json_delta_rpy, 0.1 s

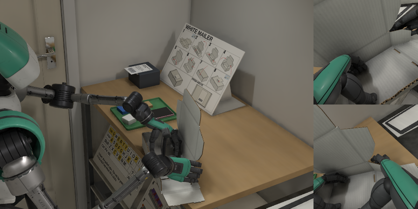R 599 -203 885, 19 84 -50, 90 -36 -26, 96, tips 15 -36 106, 21 129 107, 4 130 108, -12 130 105, -31 125 83. L 618 -80 839, -4 -28 -96, -95 29 -5, 67, tips 16 -6 124, 21 -88 125, 4 -88 125, -12 -89 121, -27 -88 109. Base. Camera -12 -1390 1834, 36 80 -48, 92 -40 2

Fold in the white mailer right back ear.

{"right": {"position": {"x": -3.2, "y": -9.4, "z": -1.4}, "rotation": {"roll": -2.2, "pitch": 0.9, "yaw": 2.8}}, "left": {"ring": {"ring_x": -0.6, "ring_y": 0.9, "ring_z": 0.7}}}
